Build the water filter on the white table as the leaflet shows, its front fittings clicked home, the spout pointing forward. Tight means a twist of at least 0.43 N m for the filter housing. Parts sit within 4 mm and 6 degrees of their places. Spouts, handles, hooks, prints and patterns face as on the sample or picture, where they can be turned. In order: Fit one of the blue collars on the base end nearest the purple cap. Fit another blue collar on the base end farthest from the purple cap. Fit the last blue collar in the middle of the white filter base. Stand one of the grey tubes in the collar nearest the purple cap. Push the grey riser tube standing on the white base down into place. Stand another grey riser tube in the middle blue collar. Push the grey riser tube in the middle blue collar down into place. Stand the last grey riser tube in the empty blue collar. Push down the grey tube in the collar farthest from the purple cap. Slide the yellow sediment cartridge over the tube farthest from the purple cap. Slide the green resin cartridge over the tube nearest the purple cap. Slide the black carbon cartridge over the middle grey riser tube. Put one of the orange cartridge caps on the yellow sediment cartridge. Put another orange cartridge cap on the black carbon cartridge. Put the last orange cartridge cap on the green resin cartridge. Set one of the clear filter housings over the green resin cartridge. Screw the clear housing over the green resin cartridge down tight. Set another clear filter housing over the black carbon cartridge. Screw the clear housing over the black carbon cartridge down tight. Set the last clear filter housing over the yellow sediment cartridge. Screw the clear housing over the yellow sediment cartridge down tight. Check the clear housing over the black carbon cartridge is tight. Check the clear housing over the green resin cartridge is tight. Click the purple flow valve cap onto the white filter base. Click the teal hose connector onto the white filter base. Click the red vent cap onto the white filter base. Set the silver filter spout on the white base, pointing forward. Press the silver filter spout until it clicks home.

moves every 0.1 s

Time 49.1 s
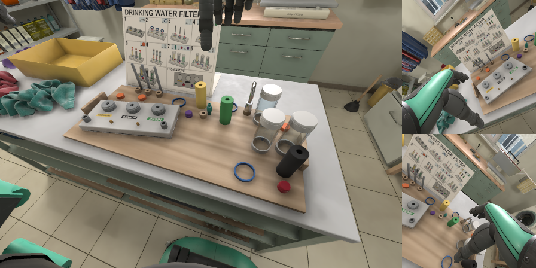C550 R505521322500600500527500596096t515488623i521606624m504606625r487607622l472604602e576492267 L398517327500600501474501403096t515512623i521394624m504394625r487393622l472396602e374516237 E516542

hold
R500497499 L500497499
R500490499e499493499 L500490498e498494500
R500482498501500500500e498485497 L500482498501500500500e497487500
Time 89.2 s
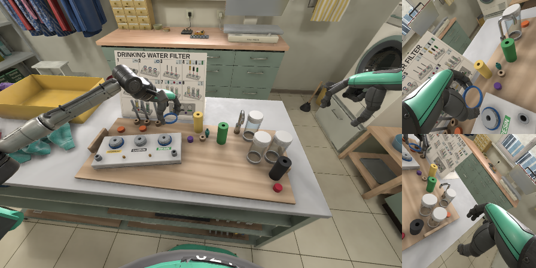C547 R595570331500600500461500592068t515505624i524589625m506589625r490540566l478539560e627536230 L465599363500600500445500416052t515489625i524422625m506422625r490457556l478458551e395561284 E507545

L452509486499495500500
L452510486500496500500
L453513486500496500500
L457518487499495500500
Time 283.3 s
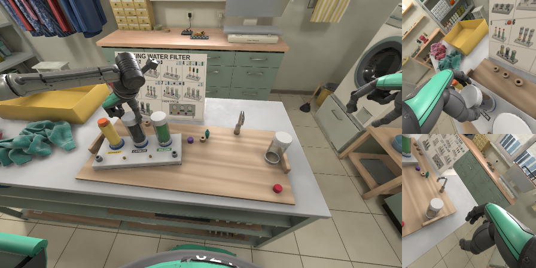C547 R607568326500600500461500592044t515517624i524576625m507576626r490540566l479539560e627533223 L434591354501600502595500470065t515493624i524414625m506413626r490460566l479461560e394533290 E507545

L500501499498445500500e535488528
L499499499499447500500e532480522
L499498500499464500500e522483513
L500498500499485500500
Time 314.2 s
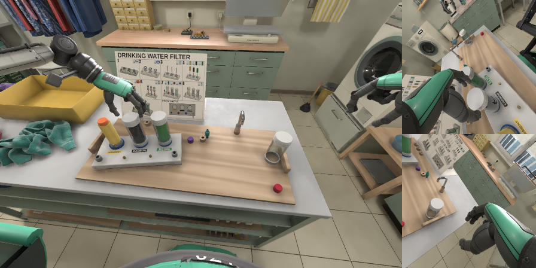C547 R607568326500600500461500592044t515517624i524576625m507576626r490540566l479539560e628533223 L437584354500600501400500495069t516495624i524411626m506412625r490459564l478460559e384529278 E507545

L546490494499493500500e506493506
L550495494500492500500r500501501e508490509
L552498493500492500500
L552500493500492500500
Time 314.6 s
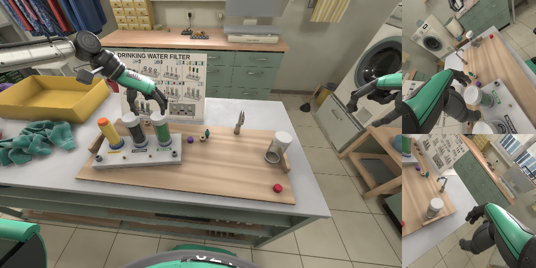C547 R607568326500600500461500592044t515517624i524576625m507576626r490540566l479539560e627533223 L458581351499600500401500484069t516495624i524411626m506412625r490460566l478461559e387525282 E507545

L551501493500492500500
L551501493500492500500e517491517
L552501493500492499500e521486518
L552501493500492499500
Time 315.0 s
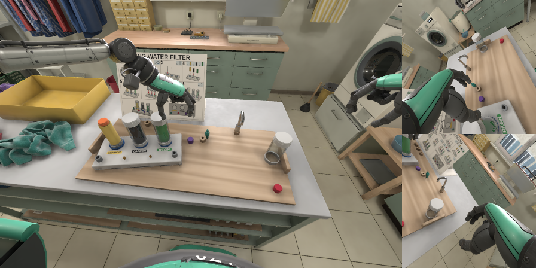C547 R607568326500600500461500592044t515517624i524576625m507576626r490540566l479539560e628533223 L481582349499600500404499472069t516495624i524411626m506412625r490460566l478461559e395521290 E507545

L551502493500493500500
L551501493500492500500e533485520
L551502493500492500500e536482518
L551503493500492500500e541482517
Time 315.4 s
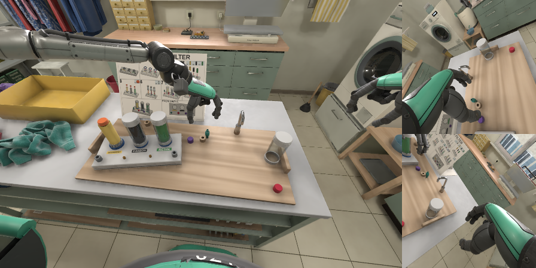C547 R607568326500600500461500592044t515517624i524576625m507576626r490540566l479539560e628533223 L503583346499600500408499462069t516495624i524411626m506412625r490460566l478461559e410514298 E507545

L551503494501492500500e544484515
L551503494501492499500e547485512
L551503493500492499500e549487509
L551504494500492500500e551489506
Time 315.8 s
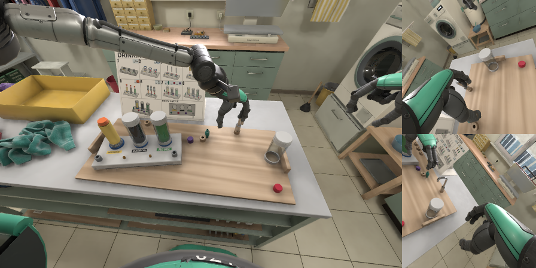C547 R607568326500600500461500592044t515517624i524576625m507576626r490540566l479539560e628533223 L526584343499600500413499451069t516495624i524411626m506412625r490460566l478461559e430508304 E507545

L551504494500492500500e550499506
L552504494501491500500e547508505
L551506494501491500500e549510502
L551507495500492500500e550511498
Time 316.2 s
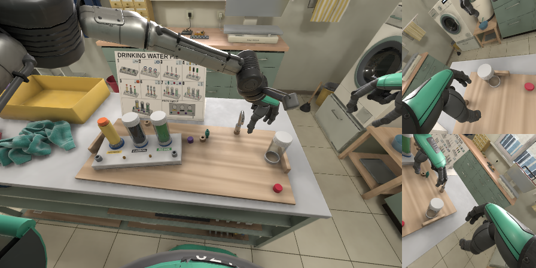C547 R607568326500600500461500592044t515517624i524576625m507576626r490540566l479539560e628533223 L548586340499600499419499441069t516495624i524411626m506412625r490460566l478461559e452510306 E507545

L548508495500493499500e545516497
L543511494501493499500e537526498
L532511496501494499500e529527499
L521513498500496500500e519523499
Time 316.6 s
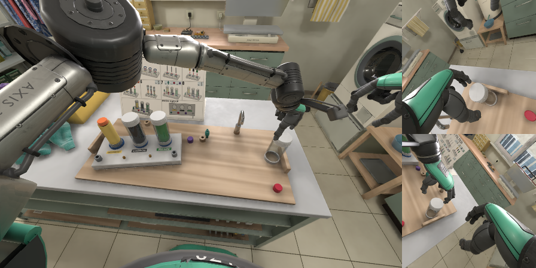C547 R607568326500600500461500592044t515517624i524576625m507576626r490540566l479539560e627533223 L567591338499600499425499433069t516495624i524411626m506412625r490460566l478461559e468519305 E507545

Re500501500 L510508501501497500500e510514499
hold
L500498501500500499500
hold
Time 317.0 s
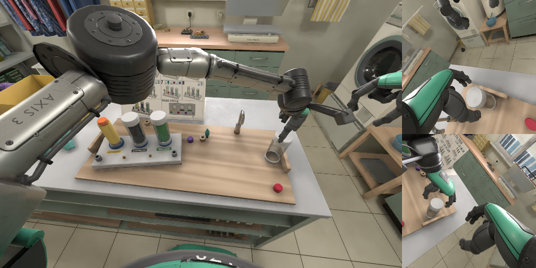C547 R607567326500600500461500592044t515517624i524576625m507576626r490540566l479539560e627533223 L570593338499600499427499432069t516495624i524411626m506412625r490460566l478461559e471523304 E507545

hold
L501507502501499500500e500509501
L502515503502499499500e499517502
L502519502e500521502
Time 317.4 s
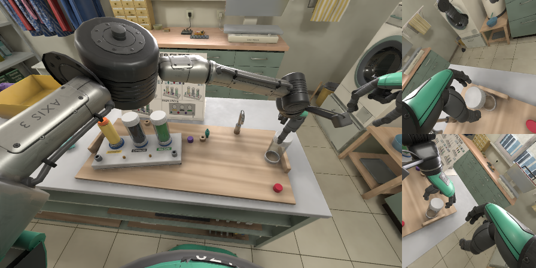C547 R607568326500600500461500592044t515517624i524576625m507576626r490540566l479539560e627533223 L570596339500600501428500431069t516495624i524411626m506412625r490460566l478461559e471527305 E507545

L500516501e499520502
L500510499e499513501
L500503500
hold
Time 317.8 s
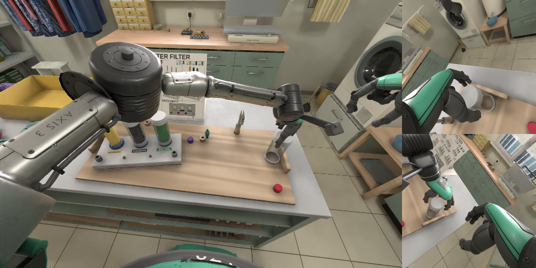C547 R607568326500600500461500592044t515517624i524576625m507576626r490540566l479539560e628533223 L570601339500600501428501431069t516495624i524411626m506412625r490460566l478461559e471532305 E507545

Lt499496500i500502500m500503500
Lt499494500i500504500m500505500
Lm500505500
Lt500495500i500504500m500505500
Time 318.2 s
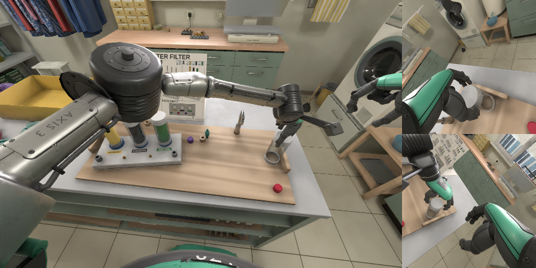C547 R607568326500600500461500592044t515517624i524576625m507576626r490540566l479539560e628533223 L570601339500600501428501431060t515490624i524415626m506416626r490460566l478461559e471532305 E507545

Lt500495500i500504500m500505500
Li500504500m500505500
Lt500501500i500505500m500505500
Lt500501500i500505500m500500499
Li500505500
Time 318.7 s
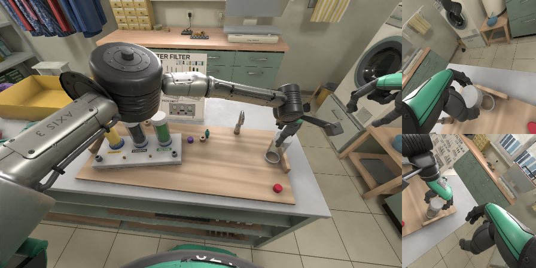C547 R607568326500600500461500592044t515517624i524576625m507576626r490540566l479539560e627533223 L570601339500600501428501431054t515490624i524421626m506420625r490460566l478461559e471532305 E507545

Li500505500m500499500
Lt501494500i499502500m500503500
Lt501485499i499506499m500507499r500500498l501500498
Lt502477497i499509498m500511498r500500497
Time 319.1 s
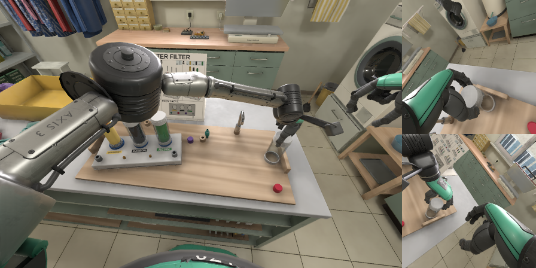C547 R607568326500600500461500592044t515517624i524576625m507576626r490540566l479539560e627533223 L570601339500600501428501431052t515488624i524422626m506421625r490460565l479461558e471532305 E507545

Lt501477497i499511498l501500497
L500498500t501477497i499513498m500512498r500500497
L500490500t501477496r500500497l501500498e497501501
L500482500l500500498e495502502
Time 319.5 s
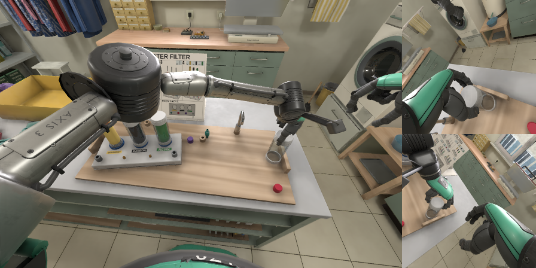C547 R607568326500600500461500592044t515517624i524576625m507576626r490540566l479539560e627533223 L570598339500600501428501431050t515487624i524423625m507422626r490460561l479461556e470532306 E507545

L499479500t502477496m499511497r500500497l500500498e494503502
L499479500e496505502
L500486500r500499497l500499498
hold
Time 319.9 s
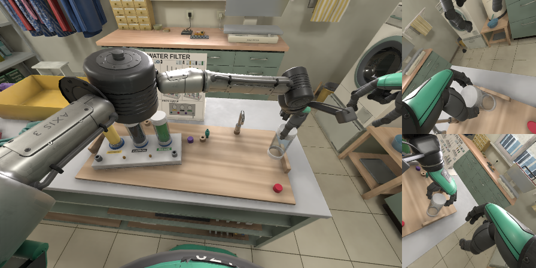C547 R607568326500600500461500592044t515517624i524576625m507576626r490540566l479539560e628533223 L570592339500600501428501431050t515487624i524423625m506422625r490460558l479460553e469534306 E507545

hold
Lr500499498l500499498
L498498500500499500500
L492489501500494500500e494498502
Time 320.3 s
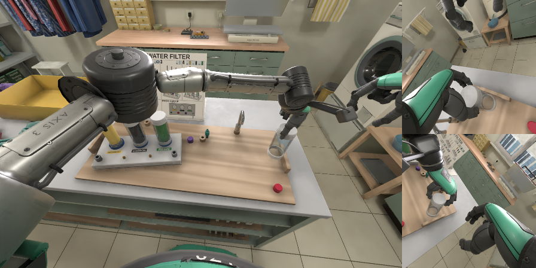C547 R607568326500600500461500592044t515517624i524576625m507576626r490540566l479539560e627533223 L569591339500600501429500430050t515487624i524423625m506422625r490459556l478459551e468533306 E507545

L483479502500488500500r499498499
L473476502500484500500
L465476503500482500500
L460478504500481501500
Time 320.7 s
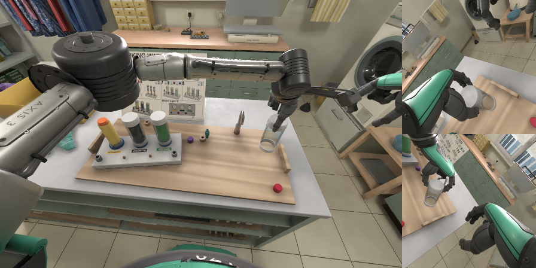C547 R607568326500600500461500592044t515517624i524576625m507576626r490540566l479539560e627533223 L557581340500600501448501415050t515487624i524423625m506422625r490457556l478459551e460529308 E507545

L459480504500481501500e475484503
L459483503500481501500e473483501
Re500500500 L458484503500481501500
L457483504499480501500
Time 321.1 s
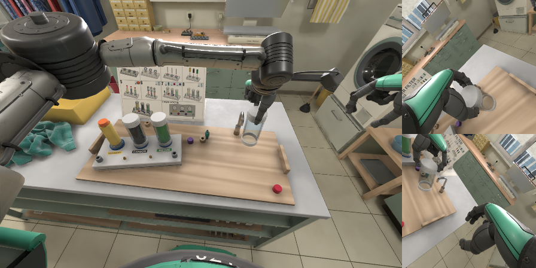C547 R607569326500600500461500592044t515517624i524576625m507576626r490540566l479539560e628533223 L539574342500600501474501403050t515487624i524423625m506422625r490457556l478459551e448523310 E507545

L457487504499480501500e477491499
L458483505500481501500e477487497
L457485504499481501500e475488496
L456488503499480501500e476493496
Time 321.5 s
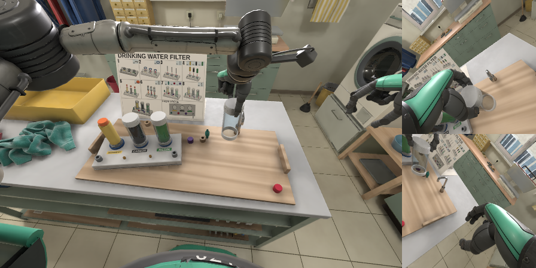C547 R607568326500600500461500592044t515517624i524576625m507576626r490540566l479539560e628533223 L521568343500600501503501400050t515487624i524423625m506422625r490457556l478459551e438519308 E507545

L457486504500480501500e477492495
L457487504499481501500e477492494
L456487504499481501500
L456487504500480501500
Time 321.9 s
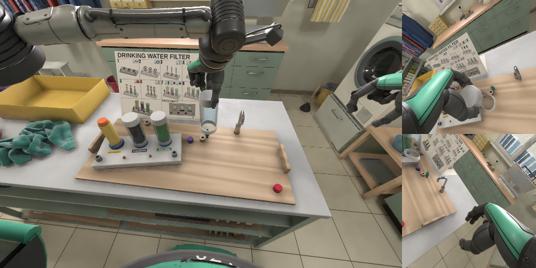C547 R607568326500600500461500592044t515517624i524576625m507576626r490540566l479539560e628533223 L502562345500600500531500405050t515487624i524423625m506422625r490457556l478459551e427516306 E507545

L457487504500480501500
L457488504499481501500e480489490
L456488504499481501500e480478485
L456488504499480501500e481473482
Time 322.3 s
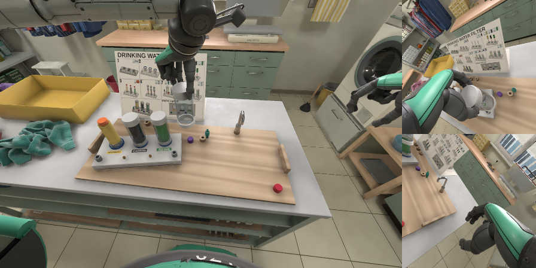C547 R607568326500600500461500592044t515517624i524576625m507576626r490540566l479539560e628533223 L483557346499600500557500418050t515487624i524423625m506422625r490457556l478459551e418511301 E507545

L456488503499480500500e482477482
L457488504500481500500e483482483
L457490504500481501500e486481482
L456490504499481501500e488480481
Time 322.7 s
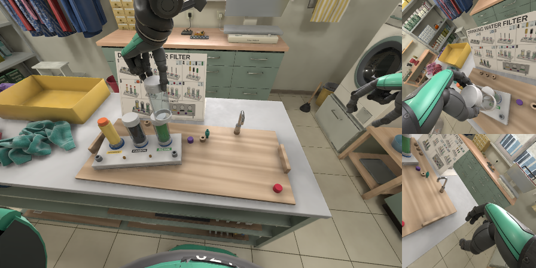C547 R607568326500600500461500592044t515517624i524576625m507576626r490540566l479539560e628533223 L465552348500600499579500438050t515487624i524423625m506422625r490457556l478459551e410502293 E507545

L456489504499481501500e487488484
L457490504500481500500e486498489
L457492504500481500500e485504491
L456493504500481501500e487504492
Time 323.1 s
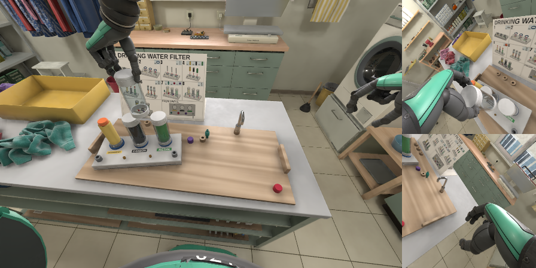C547 R607568326500600500461500592044t515517624i524576625m507576626r490540566l479539560e628533223 L445549349501600499593499463050t515487624i524423625m506422625r490457556l478459551e404500287 E507545

L456495504500480501500e487505492
L456496504500481501500e488505493
L456498504500481501500e489506494
L456501504500481500500e490507495
